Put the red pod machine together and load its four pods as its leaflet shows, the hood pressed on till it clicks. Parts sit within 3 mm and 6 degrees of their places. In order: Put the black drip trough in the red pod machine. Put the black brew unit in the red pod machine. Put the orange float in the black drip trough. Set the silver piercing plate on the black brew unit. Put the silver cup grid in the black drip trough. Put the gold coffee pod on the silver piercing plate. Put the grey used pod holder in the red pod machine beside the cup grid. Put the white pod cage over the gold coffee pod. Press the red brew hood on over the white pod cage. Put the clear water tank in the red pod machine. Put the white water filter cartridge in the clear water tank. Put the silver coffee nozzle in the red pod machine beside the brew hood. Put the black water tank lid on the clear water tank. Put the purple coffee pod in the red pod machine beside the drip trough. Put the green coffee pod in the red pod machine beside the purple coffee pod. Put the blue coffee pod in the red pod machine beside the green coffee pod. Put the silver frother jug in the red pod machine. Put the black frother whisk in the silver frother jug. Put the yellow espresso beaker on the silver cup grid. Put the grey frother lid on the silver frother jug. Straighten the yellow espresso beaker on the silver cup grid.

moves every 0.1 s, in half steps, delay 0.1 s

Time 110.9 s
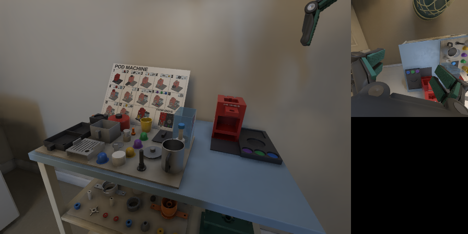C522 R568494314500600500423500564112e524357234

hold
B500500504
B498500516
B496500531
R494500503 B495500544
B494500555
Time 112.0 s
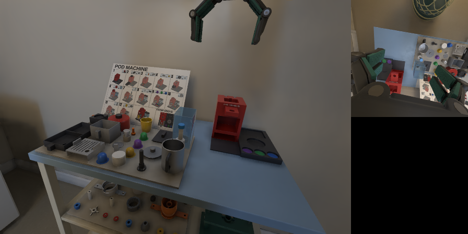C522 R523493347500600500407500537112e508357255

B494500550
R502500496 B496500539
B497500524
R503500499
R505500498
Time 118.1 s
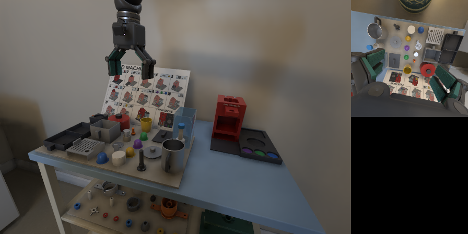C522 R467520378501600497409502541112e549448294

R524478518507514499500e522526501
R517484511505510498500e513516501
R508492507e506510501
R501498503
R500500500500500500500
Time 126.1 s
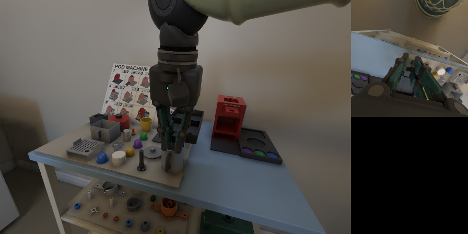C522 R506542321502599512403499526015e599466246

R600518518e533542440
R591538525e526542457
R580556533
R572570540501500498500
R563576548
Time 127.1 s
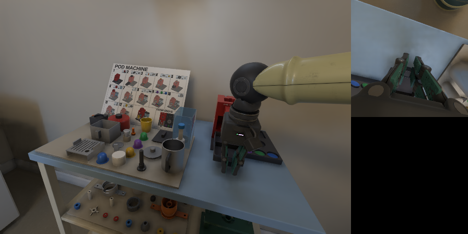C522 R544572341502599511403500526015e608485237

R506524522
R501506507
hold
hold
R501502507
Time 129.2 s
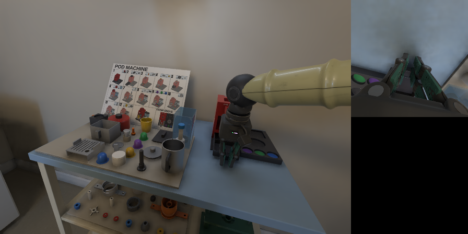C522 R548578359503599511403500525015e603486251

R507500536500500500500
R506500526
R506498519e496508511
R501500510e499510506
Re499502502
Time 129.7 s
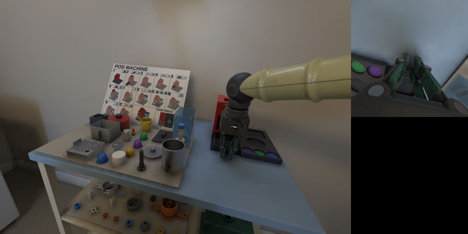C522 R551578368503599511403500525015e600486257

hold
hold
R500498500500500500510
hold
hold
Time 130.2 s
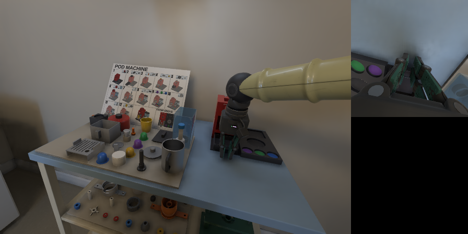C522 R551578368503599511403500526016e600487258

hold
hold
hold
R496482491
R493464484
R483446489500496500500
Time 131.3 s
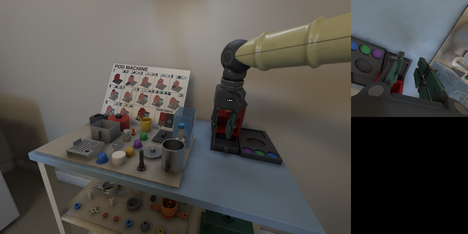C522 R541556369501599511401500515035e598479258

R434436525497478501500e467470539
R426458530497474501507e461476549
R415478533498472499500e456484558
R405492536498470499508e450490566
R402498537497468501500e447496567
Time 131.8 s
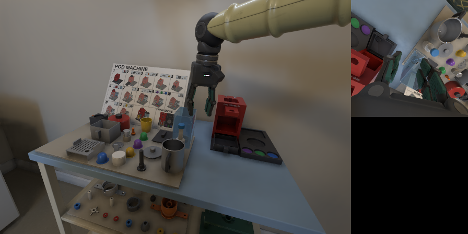C522 R521543377499600509400500491052e588471270

R402502537497468501507e445500566
R404502538500468500500e445502563
R405502536500468500508e439502565
R405508536498468499500e436504563
R405514536498468499500e433510564
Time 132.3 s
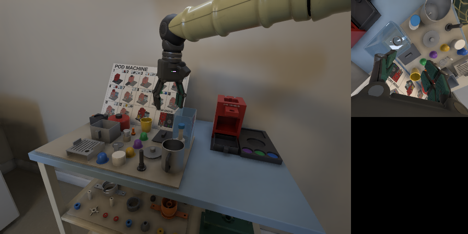C522 R494543387497600506408500461071e571470289

R405522536498468499500e432516561
R406524537500468500500e429518559
R406524535500468500500e428522556
R406524535499468497500e422522555
R407526536499470497500e419522551
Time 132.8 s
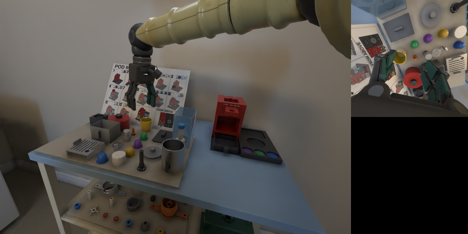C522 R468549398497600503424499434071e551475306

R407526536500470500500e418524549
R407524536500468500500e416526545
R407524536501468498500e411528542
R406526537501470498500e408532538
R407526536501470498500e406532535
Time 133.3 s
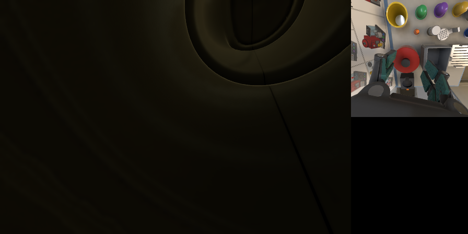C522 R442557408498600500448499415071e527482319

R409528537501470498500e401532530
R413532534501470498500e401536526
R427530528501476498500
R449526522503482499500
R475514512
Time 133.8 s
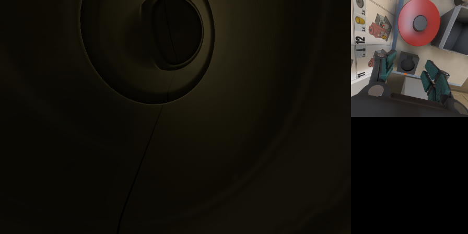C522 R419565416500600499472499404071e500492327

R494504503503498499500
hold
hold
hold
hold
R503500499
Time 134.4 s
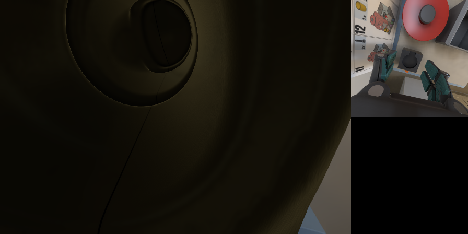C522 R417566417500600500474500403071e496493328

hold
hold
R500498500
hold
hold
R496516500
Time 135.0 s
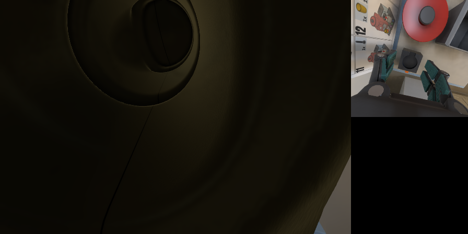C522 R417566417500600500474500403071e496493328

R494530499
R496532500e495520504
R500524500e501518503
R501514498
hold
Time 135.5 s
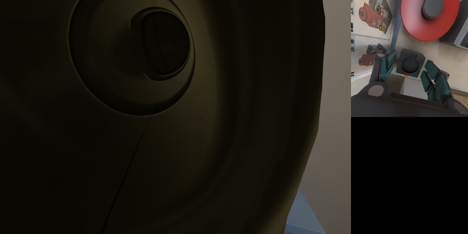C522 R416573417500600500474500403071e495496328

hold
R500500500500500500473
hold
hold
hold
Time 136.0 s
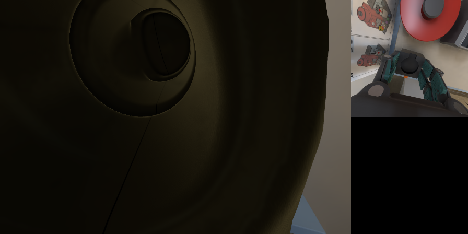C522 R416573417500600500474500403055e495497328

hold
hold
R503476499
R507450499500502500500
R524430497500508500500e522464494
R543422496500514500500e540462490
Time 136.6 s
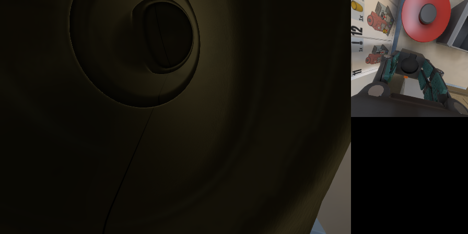C522 R418566417500600500473500404055e496493328

R566432496499520502500
R583448495497526501500
R594464495498528499500e572472481
R599472495500530500500e578480479
R601474494500532500500e578480474
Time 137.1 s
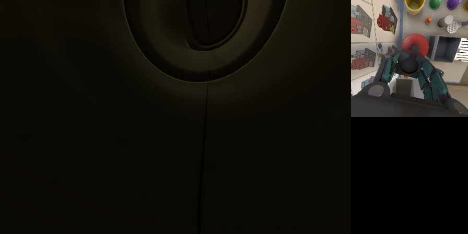C522 R439551416500600500452500412055e512483324

R601474494498532499500e570478472
R600474493498530499500e567482473
R600476493500530500500e569484470
R600476493500530500500e565486469
R600476493498532499500
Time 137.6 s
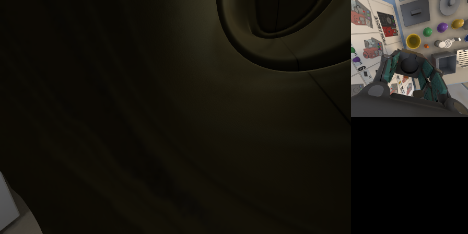C522 R467545414500600501428500431055e533478316

R599476495498532499500
R599474495500530500500e554486468
R600474493500530500500e554492468
R601478494500532500500e550492468
R600476493500532500500e544488470
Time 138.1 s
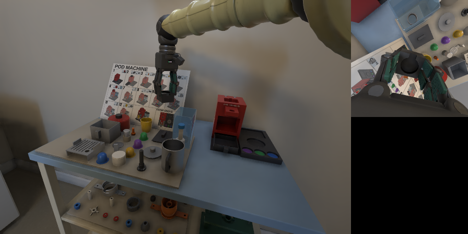C522 R495538413499600500411500455055e549474307

R600474493500530500500e542490469
R600472493500530500500e539492471
R600476493498530499500e536494472
R599478495499530497500e532492472
R599476495501532498500e531492473
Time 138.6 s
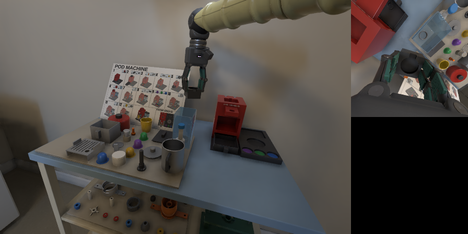C522 R523532411499600500401499484055e561472298

R600478493500532500500e529494473
R600482493500532500500e526498478
R600492493500532500500e525504480
R597498494501530498500e523506483
R581506494501524498500e520510488
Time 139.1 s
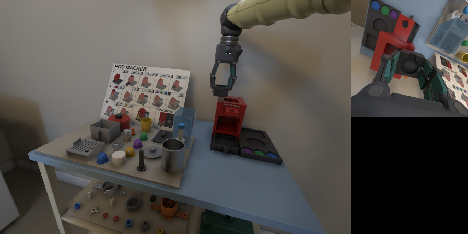C522 R551528410499600500401499515055e569471291

R557512497500518500500
R530510499498510499500
hold
R498496499501500498500
hold
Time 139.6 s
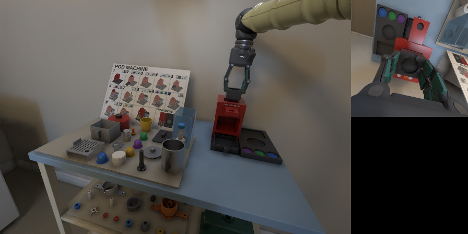C522 R562530409500600500403500526055e572473289

R498500499
R496508503
R495514504
R495516504
R497514501
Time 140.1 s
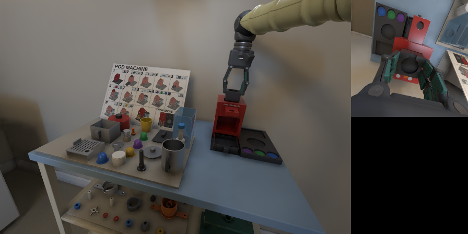C522 R562532410500600500403500526055e572473289

hold
hold
hold
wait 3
R497498501
R496498500
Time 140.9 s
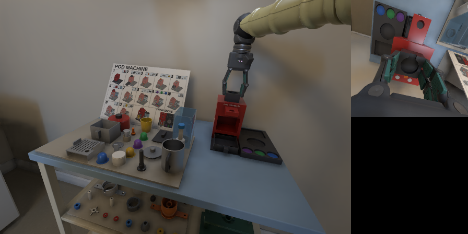C522 R562533410500600500403500526055e572474290

hold
hold
R498510499
R498520499
R497524501
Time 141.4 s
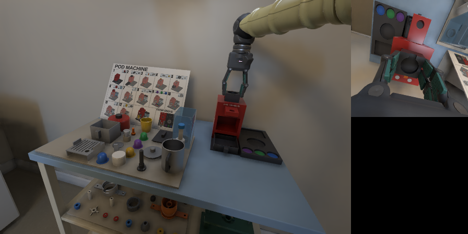C522 R561534410500600500403500526055e572474290

R497520501
hold
hold
R498500499
hold
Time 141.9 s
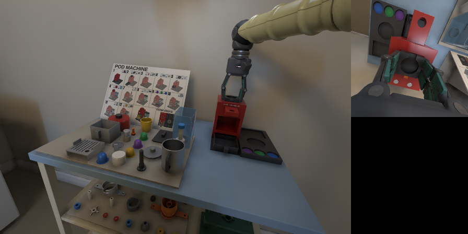C522 R561538410500600500403500526055e572476290

R498500499500500500510
hold
hold
hold
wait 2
R494480499e501498498
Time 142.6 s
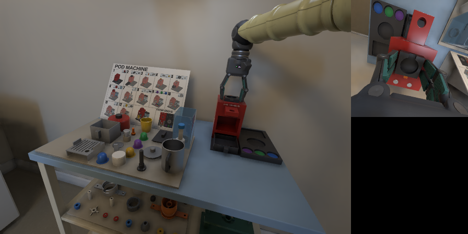C522 R561539410500600500403500526066e572476290

R485460498503500499493e500488496
R463460496505496498500e501480489
R439470491509490496485e505474482
R414484489514486496500e512480479
R399496485517484498489e512484482
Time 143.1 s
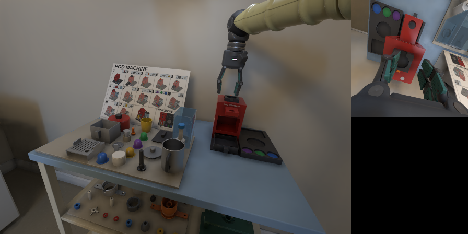C522 R554531409502600505402501522049e573472287

R393508487517484498500e509486484
R393514487517484498490e505492491
R393520487516484500500e502498496
R396522486518484501494e500500500
R396522486518484501500e496498503
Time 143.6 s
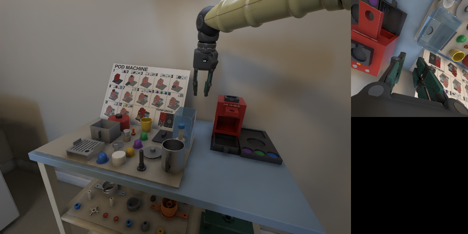C522 R525534405502598521400501507029e575469284

R395520488518484501500e491498509
R395522488517484502500e489500512
R395526488517484502500e485500515
R398534487517484502500e482506520
R400542486517484502500e483514523
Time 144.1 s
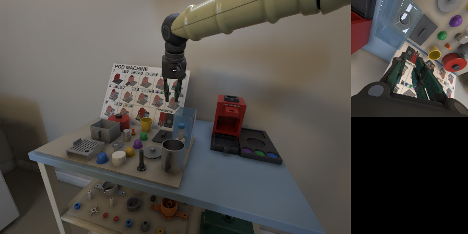C522 R496540401498593537400501492023e572468287

R404548488516484504500e478516527
R406550489514486503500e474518531
R410552489514486503500e476522530
R417556489514486503500e476528530
R445558492510492503500e484532525
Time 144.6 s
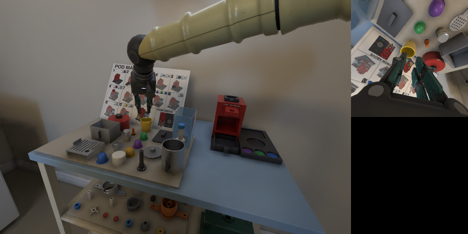C522 R469553398490586549402501478023e565472295

R471552495505496503500
R489532499
hold
hold
hold
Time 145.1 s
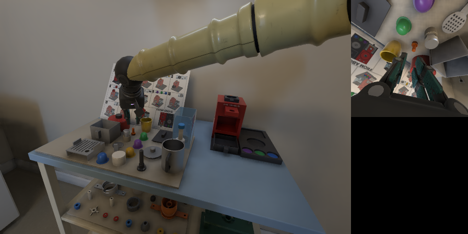C522 R461564397486584553403500474023e562477299

hold
hold
R500500500
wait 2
R497518501500498500500
R496534503
R496536503
R499526502
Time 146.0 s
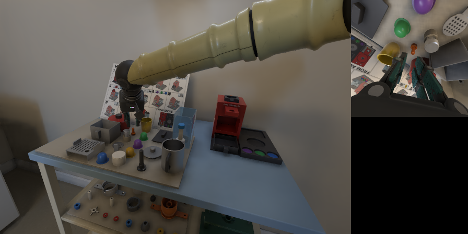C522 R461568397485584553404500473023e562479300

R498514499
hold
hold
R500500500500500500476
hold
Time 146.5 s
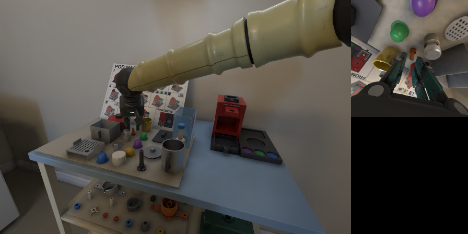C522 R461571397485584553404500473023e561481301

hold
hold
hold
hold
R502476496e509494491
R507452492e513482484
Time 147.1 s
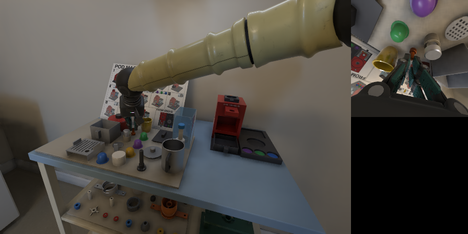C522 R461571397485584553404500473009e561481301

R523442479500502500500
R540442465500506500500
R557444451498508499500
R568450444498508499500e559474434
R574452445498508499500e565484428
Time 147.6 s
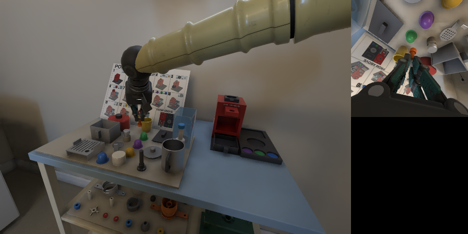C522 R471555388488584554403500478009e569472291

R579454448499510502500
R580454450500510500500
R581456453498508499500e555488421
R585458458498510499500e553496420
R590464461498510499500e552500419
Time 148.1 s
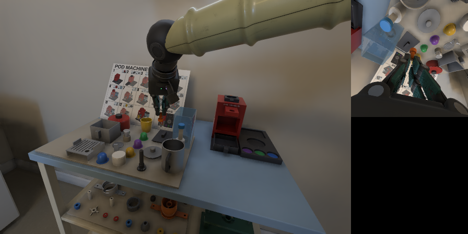C522 R493543374492583555401500486009e587468270

R595476464498510499500e551512421
R598492467498510499500
R599514474498510499500
R596528482500510500500
R594540488500510500500e536544442
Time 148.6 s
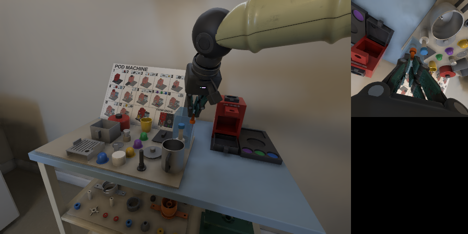C522 R520541366497584554400500495009e600472248

R592546491500510500500
R593552497499510497500
R590550499499510497500
R585546503500510500500
R582544509500508500500e514532475
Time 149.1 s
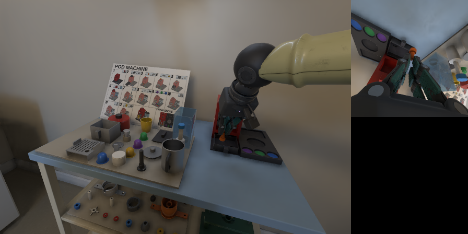C522 R545554364502584554400500504009e608482235

R564536521501506498500e507526495
R540524536
R524516552
R517516560
R512524552500502500500
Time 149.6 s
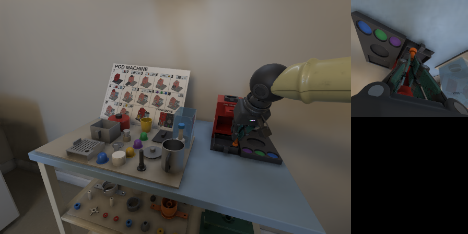C522 R559562374504584554400500508009e609486236

R508530539
R503520520
hold
hold
hold
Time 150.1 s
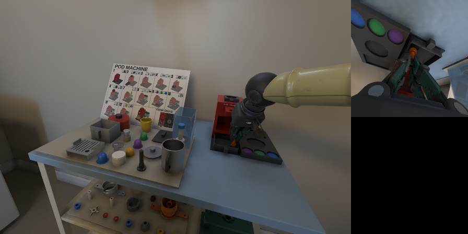C522 R561567381505584554400500509009e606487244

hold
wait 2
R497498501
R497498501
hold
hold
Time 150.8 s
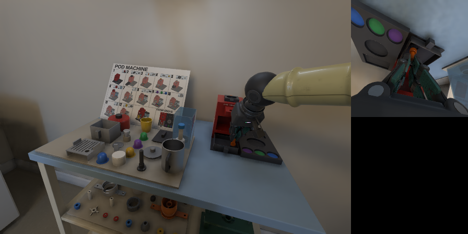C522 R561567381505584554400500508009e606486244

R498506499502500501500
R496514498
R498518499
R498516499
hold
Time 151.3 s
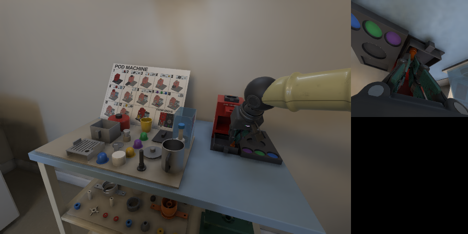C522 R560570381504583555400499508009e606487244

hold
R500500500
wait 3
R497498501500498500510
hold
hold
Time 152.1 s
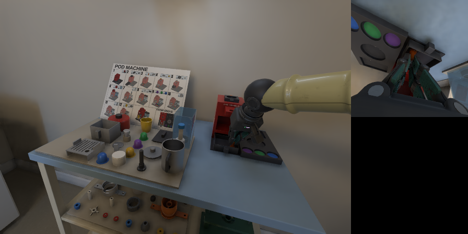C522 R560571381504583555400499508010e606488244

hold
hold
hold
R496484491e505504487
R494468478
R488466455
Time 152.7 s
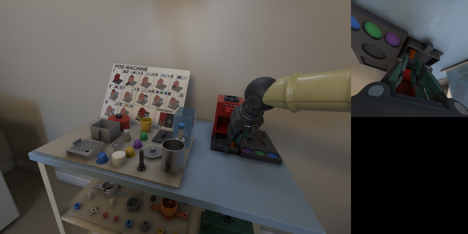C522 R560569379504583555400499508019e606488243

R482472438
R477478437
R471478450497500501500
R449472468493498501500e498490499
R427464483488496500504
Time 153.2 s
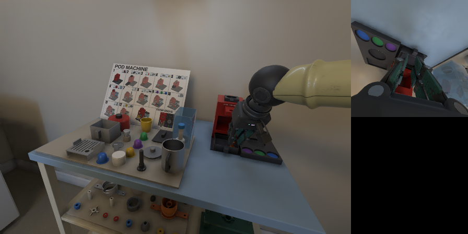C522 R554561365504584554400499508019e610487232

R411458487484494500500
R406454489484494500503
R403452490484494500500e468456558
R402456492484494500500e463458562
R400464495481494501500e458454568
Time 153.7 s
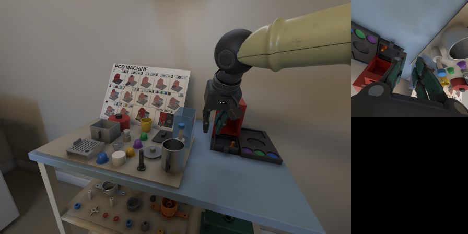C522 R530549361501590543400500503025e604477243

R396472498481494501504e450454575
R394486501482494499500e449462577
R393498503484494500500e441470582
R395512504484494500500e438476583
R396520507482494499500e438486584
